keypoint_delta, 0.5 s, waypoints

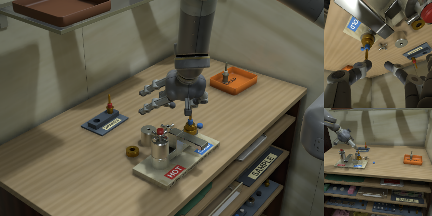R 60 690 1200, -6 82 56, -100 -5 -2, 29, tips 0 -27 175, 30 115 164, 0 26 178, -30 115 164. Camera 860, 0 51 86, 100 0 0

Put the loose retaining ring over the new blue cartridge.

R348581542529541379492545366t500490500i500510492m500509500r500509493
